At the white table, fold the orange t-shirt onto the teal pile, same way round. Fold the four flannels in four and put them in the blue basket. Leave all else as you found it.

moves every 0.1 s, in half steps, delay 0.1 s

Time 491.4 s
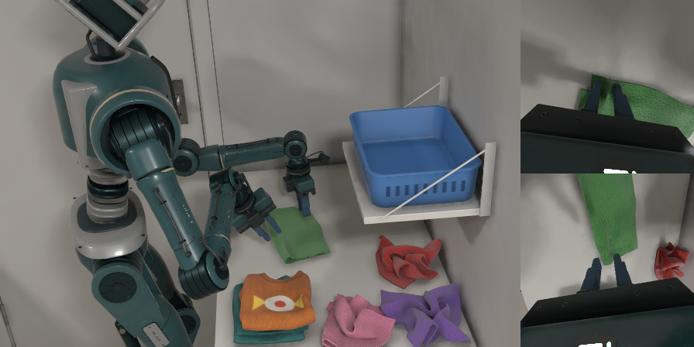C529 R488755631546586523584450520023e454719545 L512772683509600503528500404020e432722683

L498508500500500500497
hold
L498506500500500502497
hold
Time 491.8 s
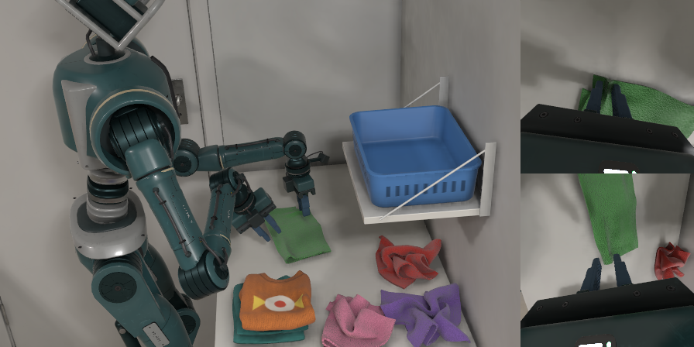C529 R488755631546586523584450520023e454719545 L512772683508600503528500404015e432722683

L498508500500500502497
hold
L498508502500500500497
hold
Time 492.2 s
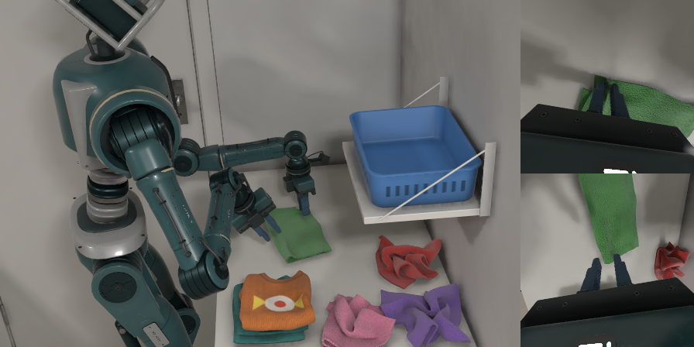C529 R488755631546586523584450520023e454719545 L512772683508600503528500404011e432722683

L498506500500500500497
L498508500
L498508500500500502497
hold
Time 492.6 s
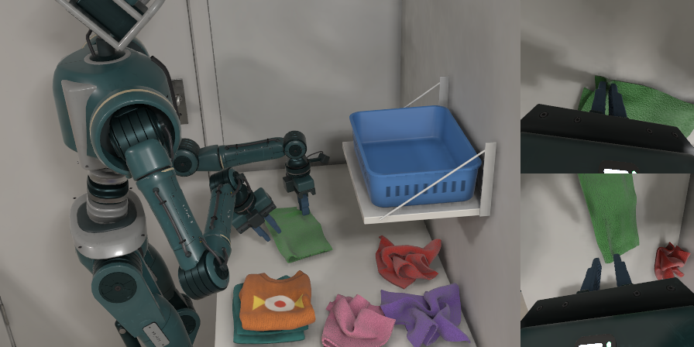C529 R488755631546586523584450520023e454719545 L512772683509600503528500404005e432722683

hold
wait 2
L496500502500498500500
L494490501
L490478499500500500490
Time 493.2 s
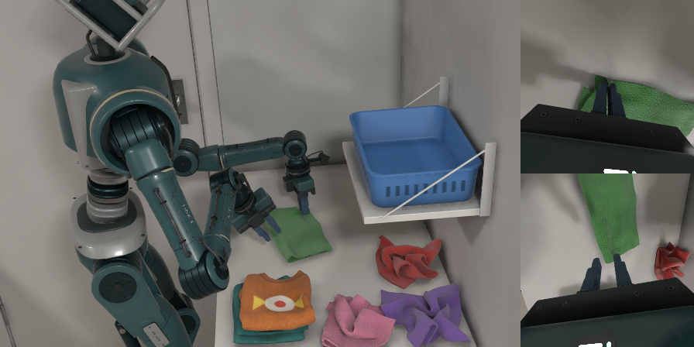C529 R488755631546586523584450520023e454719545 L511771683508600502529500404005e431722683

L486468497500500500500e489506509
L480466494e486508519
L476470494e485508515
L473472492
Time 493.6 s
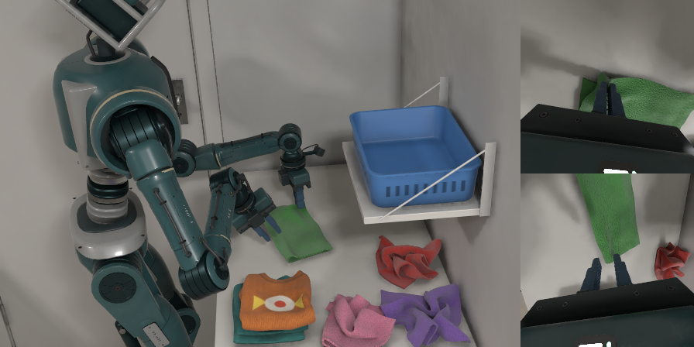C529 R488755631546586523584450520023e454719545 L507765682509600503529500404004e429724686

L471476491
L467486491
L465496491
L465510491
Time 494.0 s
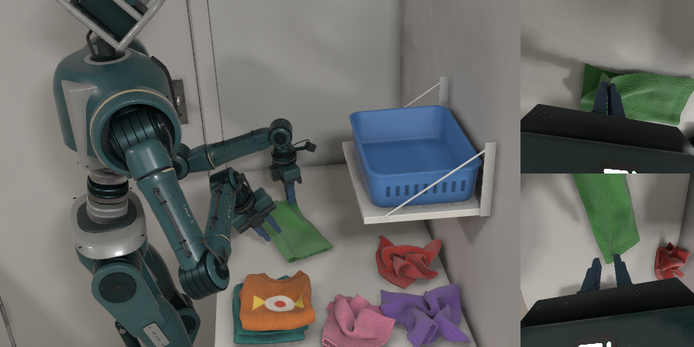C529 R488755631546586523584450520023e454719545 L500761680509600503529500404004e423726685

L471518491e471510508
L490526497e487504513
L510530503
L525528508
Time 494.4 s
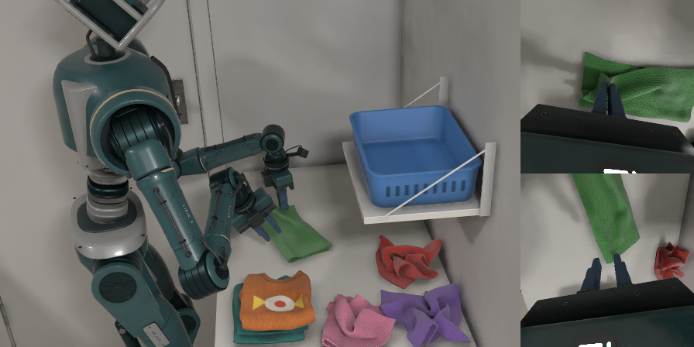C529 R488755631546586523584450520023e454719545 L498766679508600503529500404004e420727686

L530522507
L528516506
L522510506
hold
